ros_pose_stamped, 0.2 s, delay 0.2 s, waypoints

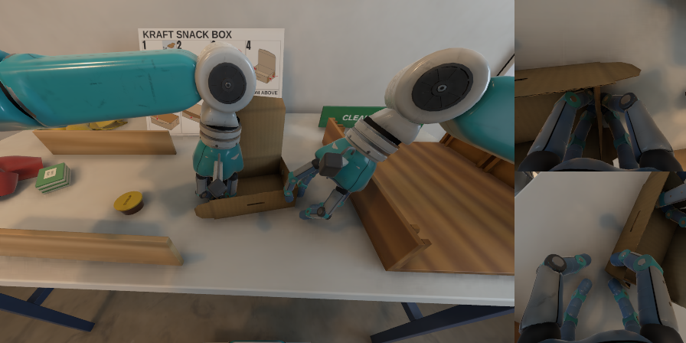R 360 -83 829, -2 49 -87, 100 -5 -6, 35, tips 0 -24 123, 26 0 123, 0 24 123, -25 0 123. L 391 82 811, -3 20 -98, -80 59 14, 0, tips 0 5 122, 7 0 121, 0 -6 121, -6 0 123. Base. Head 0 40. Camera 160 0 1068, 77 0 -64, 0 -100 0
right_pose: {position: {x: 0.3596, y: -0.0826, z: 0.8287}, orientation: {x: -0.707, y: -0.659, z: -0.166, w: 0.195}}
right_gripper: {position: 0.0352}
right_thumb: {thumb_x: 0.0000, thumb_y: -0.0244, thumb_z: 0.1232}
right_index: {index_x: 0.0259, index_y: 0.0000, index_z: 0.1233}
right_middle: {middle_x: 0.0000, middle_y: 0.0242, middle_z: 0.1229}
right_ring: {ring_x: -0.0247, ring_y: 0.0000, ring_z: 0.1230}
left_pose: {position: {x: 0.3907, y: 0.0823, z: 0.8115}, orientation: {x: -0.445, y: 0.890, z: 0.097, w: 0.031}}
left_gripper: {position: 0.0000}
left_thumb: {thumb_x: 0.0000, thumb_y: 0.0054, thumb_z: 0.1219}
left_index: {index_x: 0.0067, index_y: 0.0000, index_z: 0.1207}
left_middle: {middle_x: 0.0000, middle_y: -0.0061, middle_z: 0.1207}
left_ring: {ring_x: -0.0061, ring_y: 0.0000, ring_z: 0.1227}
base: {forward: 0.0000, left: 0.0000, turn_left: 0.000}
head: {pan: -0.001, tilt: 0.700}

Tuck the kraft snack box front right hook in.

right_pose: {position: {x: 0.3645, y: -0.0789, z: 0.8280}, orientation: {x: -0.637, y: -0.726, z: -0.169, w: 0.195}}
right_thumb: {thumb_x: 0.0000, thumb_y: -0.0245, thumb_z: 0.1232}
right_index: {index_x: 0.0258, index_y: 0.0000, index_z: 0.1232}
right_middle: {middle_x: 0.0000, middle_y: 0.0244, middle_z: 0.1231}
right_ring: {ring_x: -0.0246, ring_y: 0.0000, ring_z: 0.1230}
left_pose: {position: {x: 0.3898, y: 0.0842, z: 0.8054}, orientation: {x: -0.444, y: 0.890, z: 0.100, w: 0.032}}
left_thumb: {thumb_x: -0.0020, thumb_y: -0.0175, thumb_z: 0.1030}
left_index: {index_x: -0.0143, index_y: 0.0070, index_z: 0.1067}
left_middle: {middle_x: -0.0050, middle_y: 0.0130, middle_z: 0.1078}
left_ring: {ring_x: 0.0219, ring_y: 0.0060, ring_z: 0.0997}
base: {forward: 0.0001, left: 0.0000, turn_left: 0.000}
head: {pan: 0.005, tilt: 0.691}
